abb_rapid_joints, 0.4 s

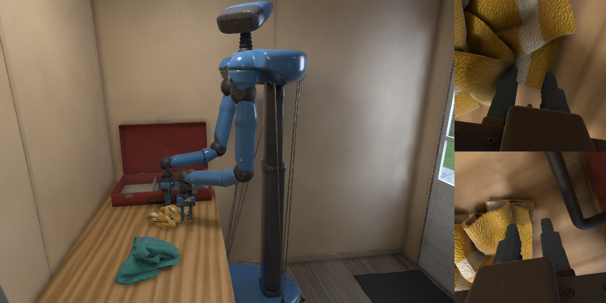R joints -19 8 81 0 -89 35, 463 -84 60, 0 0 -100, -28 -96 0, 26. L joints -27 -6 91 0 -85 -62, 360 71 29, 1 0 -100, -100 0 -1, 30. Torso joints 815. Base. Camera 298 1511 785, -11 -96 -27, -99 12 -2
T_ROB_R: MoveAbsJ [-18.9,8.2,80.8,0.1,-89.1,35.3], vmax, fine, tool0;
T_ROB_R: g_MoveTo 26.1;
T_ROB_L: MoveAbsJ [-27.4,-5.9,91.3,-0.1,-84.9,-62.5], vmax, fine, tool0;
T_ROB_L: g_MoveTo 30.1;
Set_torso [815.1];
Set_base [0.0,0.0,0.0];

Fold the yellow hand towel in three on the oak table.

T_ROB_L: MoveAbsJ [-26.2,-6.1,91.1,0.0,-85.6,-63.6], vmax, fine, tool0;
T_ROB_L: g_MoveTo 30.0;
